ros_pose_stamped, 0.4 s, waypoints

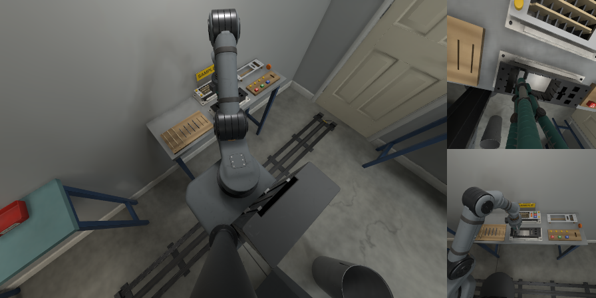R 507 -289 59, 0 0 -100, 87 -49 0, 7. Base. Camera -14 130 799, 32 -27 -91, -64 -77 0
pose: {position: {x: 0.5074, y: -0.2888, z: 0.0591}, orientation: {x: -0.863, y: -0.506, z: -0.001, w: 0.002}}
gripper: {position: 0.0072}
base: {forward: 0.0000, left: 0.0000, turn_left: 0.000}

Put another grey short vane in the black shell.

pose: {position: {x: 0.5075, y: -0.2888, z: 0.0494}, orientation: {x: -0.862, y: -0.506, z: -0.001, w: 0.002}}
gripper: {position: 0.0004}
